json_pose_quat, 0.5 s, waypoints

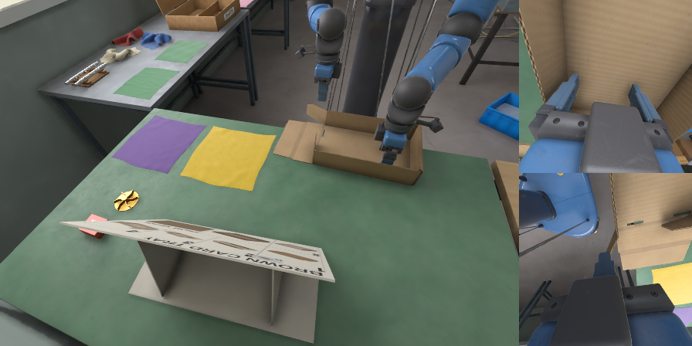R 283 -161 95, 1 0 -100, 100 -6 1, 0. L 452 57 15, 0 1 -100, -100 5 0, 94. Base. Camera 1029 -94 578, -59 -27 -76, -32 94 -9
{"right": {"position": [0.283, -0.161, 0.095], "rotation": [0.003, 0.728, 0.685, 0.004], "gripper": 0.000}, "left": {"position": [0.452, 0.057, 0.015], "rotation": [0.004, -0.689, 0.725, 0.003], "gripper": 0.094}, "base": [0.000, 0.000, 0.000]}

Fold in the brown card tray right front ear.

{"right": {"position": [0.260, -0.154, 0.033], "rotation": [-0.001, 0.728, 0.685, 0.001]}, "left": {"position": [0.451, 0.057, 0.003], "rotation": [0.006, -0.689, 0.724, 0.007]}}
